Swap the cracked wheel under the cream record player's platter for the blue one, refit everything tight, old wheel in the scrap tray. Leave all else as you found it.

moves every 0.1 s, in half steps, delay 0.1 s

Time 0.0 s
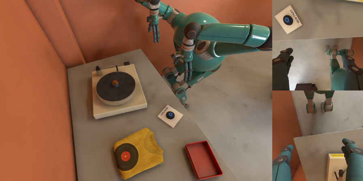C550 R523622482500600499527500404126t500425646i512574647m488574647e501580552 L557630395500600499473501596126t500575645i512426647m488426647e629574376

hold
B501501500
B503504501
B506509502
B509513502
B512517503
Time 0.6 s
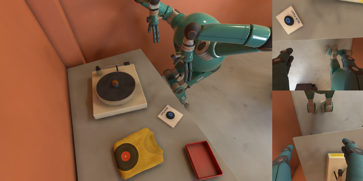C550 R522622479500600499528499404126t500425646i512574647m488574647e499580548 L556629392500600499473501596126t500575645i512426647m488426647e628574372

B514521504
B517524505
B519527505
B521530506
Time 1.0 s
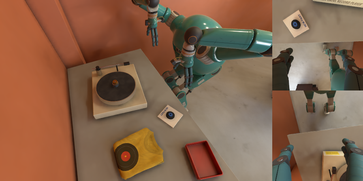C550 R519622467500600499529499404126t500425646i512574647m488574647e495580535 L554629380500600499472501596126t500575645i512426647m488426647e625574361

B523533506
B524535506
B525536507
B526537507
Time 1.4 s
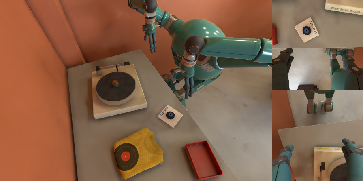C550 R514622451500600499530500405126t500425646i512574647m488574647e490580520 L550630365500600499470501595126t500575645i512426647m488426647e623574348

B526538507
B526538507
B526538507
B526537507
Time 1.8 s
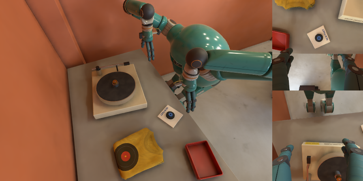C550 R508622427500600499533500405126t500425646i512574647m488574647e481580493 L547630342500600499468501595126t500575645i512426647m488426647e619574325

B525536507
B523534507
B522531506
B520528505
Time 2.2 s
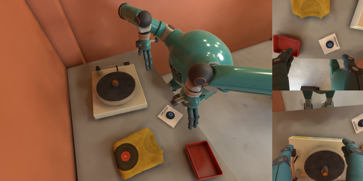C550 R504622407500600500535500406126t500425646i512574647m488574647e476580474 L544630323500600500466501594126t500575645i512426647m488426647e617574308

B518526504
B515523504
B513519504
B510514503
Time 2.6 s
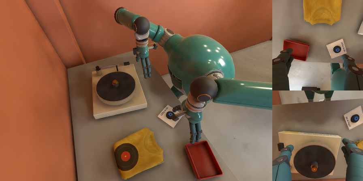C550 R501622393500600500536500407126t500425646i512574647m488574647e472580460 L542630309500600500465501594126t500575645i512426647m488426647e615574296

B508510502
B505506501
hold
hold
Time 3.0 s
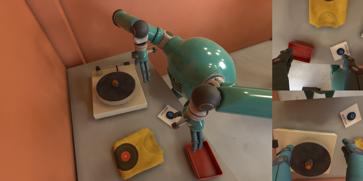C550 R499622388500600500536500407126t500425646i512574647m488574647e471580456 L541630304500600500464501593126t500575645i512426647m488426647e614574293

hold
R500496500 L500496500
R501490499e494504494 L500490500e498500490
R503480500e491504489 L500480500e500496483
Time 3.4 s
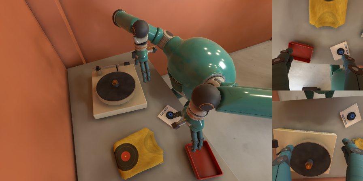C550 R499621389500600499536500407126t500425646i512574647m488574647e470580456 L541629305501600499464501593126t500575645i512426647m488426647e614574292

R500470500e493494490 L500470500e498486482
R500462500e497484492 L501462501e497478483
R500454500e500476492 L501454501500500500500e497474486
R500446500e503472491 L500446500e494474486
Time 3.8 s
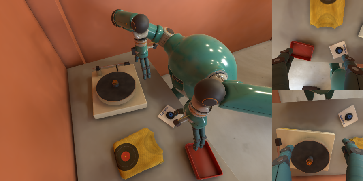C550 R500614389500600499536499407126t500425646i512574647m488574647e470577454 L541621305500600499464501593126t500575645i512426647m488426647e614570289

R500452500499500501500e503470494 L500452500e495474487
R500458500e503470497 L500460500e497472489
R501460501e503470497 L500460500e497472492
R500462500e503470497 L500460500e497474492
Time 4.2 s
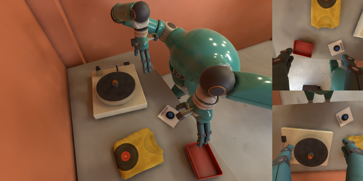C550 R500603389499600499536499407126t500425646i512574647m488574647e470570453 L541611305500600499464501593126t500575645i512426647m488426647e613564287

R500464500e503470497 L500464500499500501500e497474492
R500458500e506466497 L500460500e497472492
R500460500e504464498 L500458500e495472490
R500458500501500501500e504464498 L500458500e495470490
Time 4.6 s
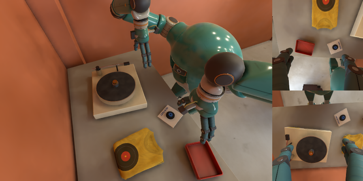C550 R500594389499600499536499407126t500425646i512574647m488574647e471563453 L542602305499600499464501593126t500575645i512426647m488426647e612558285

R500456500e507460498 L500456500e495468490
R501454501e507460501 L500454500e496466493
R501458501e507462504 L500458500e497466494
R500462500e507462504 L500462500e501466496
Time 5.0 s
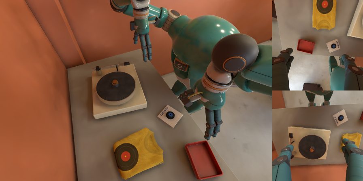C550 R500586389498600499536500407126t500425646i512574647m488574647e472556452 L542593305499600499464501593126t500575645i512426647m488426647e611553283

R500460500e509462503 L501460501e504458501
R503458500499500501500e510462504 L501458501501500501500e510448507
R501456501e511458505 L501456499e516434515
R501454501e516456507 L501454499499500501500e518422525
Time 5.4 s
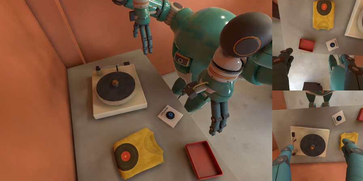C550 R500576389498600499536500407126t500425646i512574647m488574647e475546453 L542583305499600499464500593126t500575645i512426647m488426647e613539285

R500458500e516458507 L501458501e516420529
R500464500e517462505 L500462500e514422529
R500466500e519466507 L499464499e512420531
R497470500e523466508 L499470499e509414537
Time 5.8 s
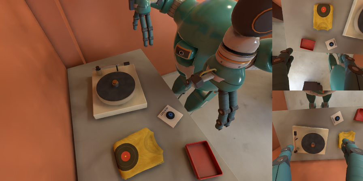C550 R500568389498600499536500407126t500425646i512574647m488574647e478539454 L542575305499600499464501593126t500575645i512426647m488426647e615526290

R497480500501500499500e524474509 L499480499501500499500e504418540
R496492499501500496500e514492502 L497492500e496448527
R494504497e501508499 L496502499501498499500e492484509
Re496512496 L497506497
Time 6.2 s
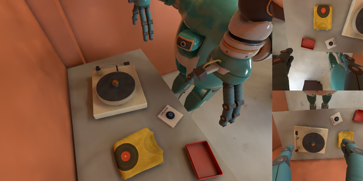C550 R500563389499600499537500407126t500425646i512574647m488574647e483534456 L542570305500600499465501594126t500575645i512426647m488426647e616509298

L500498497500500500500
hold
L501496501
E499502
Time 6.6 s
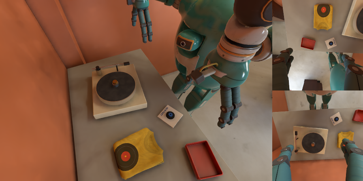C550 R499564388500600499537499407126t500425646i512574647m488574647e482535455 L541571305501600500464501593126t500575645i512426647m488426647e615510297

E487518
R500498500 E467548
E443582
E426608
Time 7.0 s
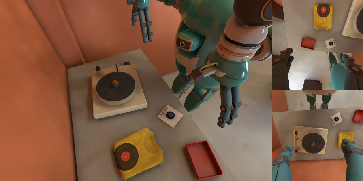C550 R499564388500600499536499407126t500425646i512574647m488574647e482535455 L541571305501600500464501593126t500575645i512426647m488426647e615510297

E418618
E425609
E443582
hold
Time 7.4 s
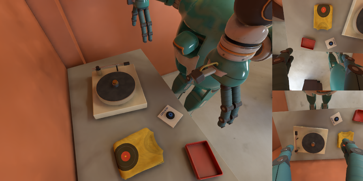C550 R499564388500600499536499407126t500425646i512574647m488574647e482535455 L541571305501600500464501593126t500575645i512426647m488426647e615510297

hold
hold
hold
hold
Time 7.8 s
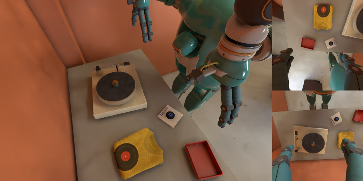C550 R499564388500600499536499407126t500425646i512574647m488574647e482535455 L541571305501600500464501593126t500575645i512426647m488426647e615510297

hold
hold
R488514520t500506500i500494500m500494500e500492531 L500502500t500493500i500507500m500507500
R476532543t500512500i500488500m500488500e500484566 L500504500t500488500i500512500m500512500
R463550567e504482597 Lt500488500i500512500m500512500
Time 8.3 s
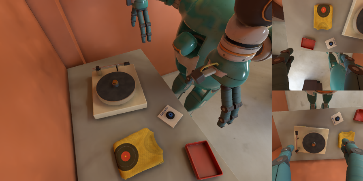C550 R498566391499600499536500407125t500428646i512570647m488570647e482535458 L541572304501600500464501593125t500572646i512430647m488430647e615510297

R454564583t500510499i500490499m500490499e506502607 Lt500490500i500511500m500511500
R450570592t500507500i500489500m500489500e506528607 Lt500493500i500511500m500511500
R449572594t500506500i500489500m500489500e507542602 L500500500t500495500i500511500m500511500
R449572594502500499500t500505500i500488500m500488500e515542597 Lt500495500i500511500m500511500
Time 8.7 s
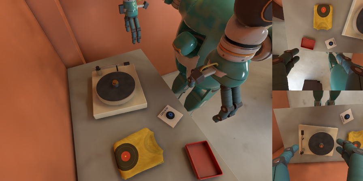C550 R486582412500600499536499407096t500441646i512554647m488554647e483538486 L541572305501600500464501593095t500558646i512446647m488446647e615510297

R450572592t500506500i500489500m500489500e522536591 Lt500494500i500511500m500511500
R450568592t500507500i500488500m500488500 Lt500493500i500511500m500511500
R449574594t500508500i500488500m500488500 Lt500492500i500511500m500511500
R448570591t500509500i500495500m500495500 Lt500491500i500512500m500512500
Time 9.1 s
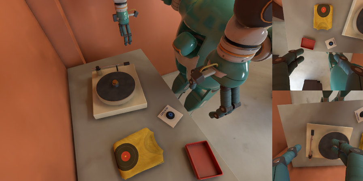C550 R475598432500600500536500407075t500449646i512541647m488541647e489546505 L541572305501600500464501593076t500551646i512458647m488458647e615510297

R448572591t500509500i500495500m500495500 Lt500491500i500512500m500512500
R450572592t500509500 Lt500491500i500510500m500510500
R450572592t500509500 Lt500492500i500505500m500505500
R448570591t500509499i500490499m500490499 Lt500489500i500504500m500504500
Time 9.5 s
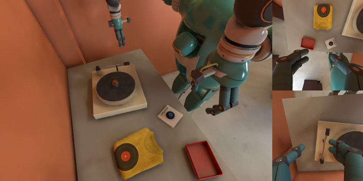C550 R463613452500600500536500407061t500459646i512537647m488537647e498550518 L541572305501600500464501593054t500541646i512470647m488470647e615510297

R451568588t500502500i500499500m500499500 Lt500488500
R461556572502500501500t500501500 Lt500495499i500506499m500506499
R471540552 Lt500482495i500515496m500515496
R484520527 Lt500497500i500500499m500500499
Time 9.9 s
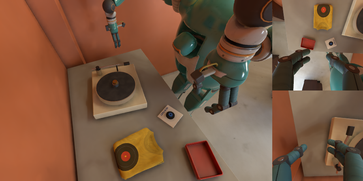C550 R454626467500600500536500407055t500463646i512535647m488535647e502553523 L541572305501600500464501593037t500530645i512476646m488476646e615510297

Li500496501m500496501
Li500492502m500492502
hold
hold
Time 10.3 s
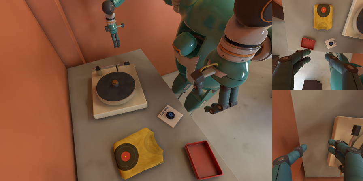C550 R454626468500600500536500407056t500463646i512536647m488536647e502553523 L541572305501600500464501593038t500528646i512473647m488473647e615510297

hold
hold
R499500498
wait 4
L500500500501500502500
L499498498503498503500
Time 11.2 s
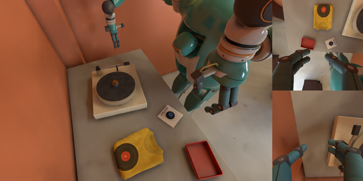C550 R454626468500600500536500407056t500463646i512536647m488536647e502553523 L541572305501600499464501593039t500528646i512472647m488472647e615510297

L500498494505498505500
L498498491506498508500
L496498491508496508500e516516488
L495496488509496511500e516518488
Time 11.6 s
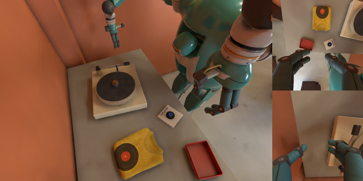C550 R454626468500600500536500407056t500463646i512536647m488536647e502553523 L541571303496600504463495593039t500528646i512472647m488472647e618514294

L493496488511496513500e519526483
L492500490513496514500e519534478
L489500489515498514500e517540476
L486500490519498516500e514546473
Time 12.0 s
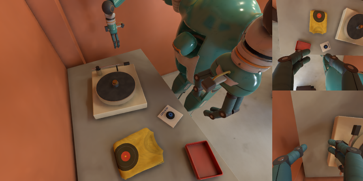C550 R454627468500600500536500407056t500463646i512536647m488536647e502553523 L539571301487599511461485591039t500528646i512472647m488472647e621518291

L481502495520498518500e510552470
L475504499520500518500e505556468
L470508502522502517500e495560467
L464508509524506517500e486562467
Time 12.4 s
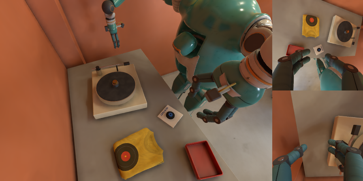C550 R454626468500600500536500407056t500463646i512536647m488536647e502553523 L534571301473593527464465586039t500528646i512472647m488472647e623533283

R500500500 L456506517524508519500e476568468
L449504527522510519500e460564470
L444508536523512515500e449560473
Re500500500 L438504545523514513500e439556479
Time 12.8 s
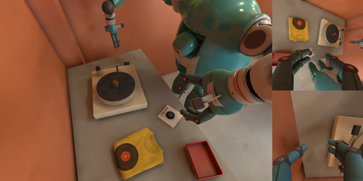C550 R454626468500600500536500407056t500463646i512536647m488536647e502553523 L524572305464582545476446580039t500528646i512472647m488472647e615547277

L434502552523516513500e432552483
L432498560520516510500e424544489
L430498564517516507500e412532496
L429496568513516504500e408520504
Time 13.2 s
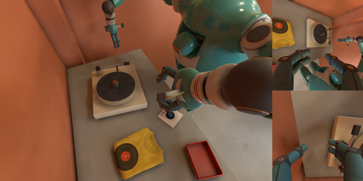C550 R454626468500600500536500407056t500463646i512536647m488536647e502553523 L510573318465571562490432572039t500528646i512472647m488472647e598557274

L428494571512516501500e406506511
L428496573506516500500e402496518
L425500575500518500500e397486528
L422510580493522502500e389480540
